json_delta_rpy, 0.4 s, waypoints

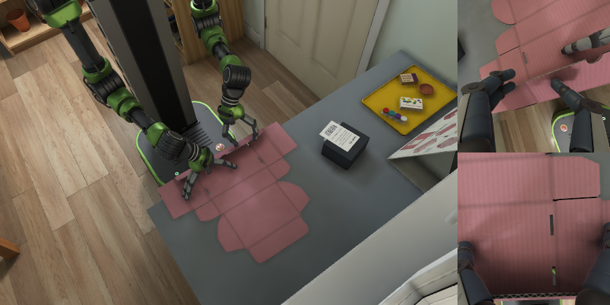R 532 -87 720, 42 -2 -91, -1 -100 2, 126, tips 0 -102 127, 12 102 129, -12 103 128. L 481 94 783, 57 3 -82, -41 -85 -32, 57, tips 0 37 146, 12 -37 147, -12 -37 147. Base. Camera 1076 -255 1845, -47 22 -86, 55 83 -9

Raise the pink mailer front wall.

{"right": {"position": {"x": -3.6, "y": -1.6, "z": -12.5}, "rotation": {"roll": -0.3, "pitch": 0.5, "yaw": 0.4}, "thumb": {"thumb_x": 0.0, "thumb_y": 2.0, "thumb_z": 2.0}, "index": {"index_x": 0.0, "index_y": 0.0, "index_z": 0.2}, "middle": {"middle_x": 0.0, "middle_y": -9.0, "middle_z": 6.0}}, "left": {"position": {"x": -19.6, "y": 14.2, "z": 20.4}, "rotation": {"roll": -3.2, "pitch": 4.0, "yaw": 1.9}, "grip": 0.44, "thumb": {"thumb_x": 0.0, "thumb_y": -1.0, "thumb_z": 0.0}, "index": {"index_x": 0.0, "index_y": -0.8, "index_z": 0.2}, "middle": {"middle_x": 0.0, "middle_y": -0.9, "middle_z": 0.2}}, "base": {"forward": 0.0, "left": -0.1, "turn_left": 0.0}}
